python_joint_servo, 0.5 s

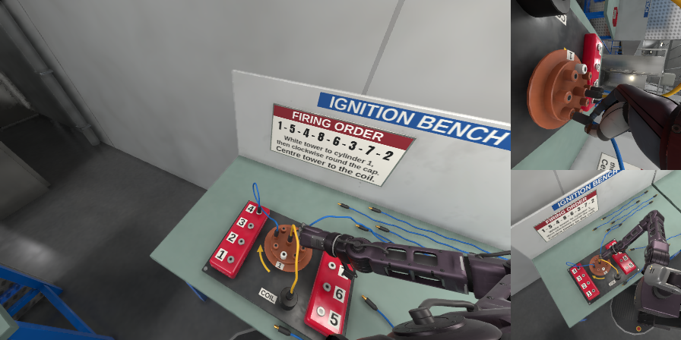R joints 8 73 -59 114 -43 -13 38, 393 -248 952, 72 -17 -68, 23 97 -1, 4, tips 12 25 105, 13 47 106, 5 37 62, -8 34 55, -18 33 50. Torso joints 845. Base. Camera 128 -20 1568, 68 -15 -71, -22 -98 0
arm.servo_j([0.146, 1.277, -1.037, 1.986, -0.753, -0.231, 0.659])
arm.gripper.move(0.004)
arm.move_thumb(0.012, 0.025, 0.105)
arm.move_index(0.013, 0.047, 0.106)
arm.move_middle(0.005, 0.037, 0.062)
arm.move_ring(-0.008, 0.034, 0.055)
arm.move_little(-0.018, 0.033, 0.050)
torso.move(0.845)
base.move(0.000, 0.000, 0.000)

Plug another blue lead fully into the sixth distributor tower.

arm.servo_j([0.305, 1.290, -1.198, 1.992, -0.565, -0.254, 0.518])
arm.gripper.move(0.000)
arm.move_thumb(0.014, 0.042, 0.099)
arm.move_index(0.016, 0.033, 0.099)
arm.move_middle(0.006, 0.037, 0.057)
arm.move_ring(-0.008, 0.034, 0.051)
arm.move_little(-0.017, 0.033, 0.047)
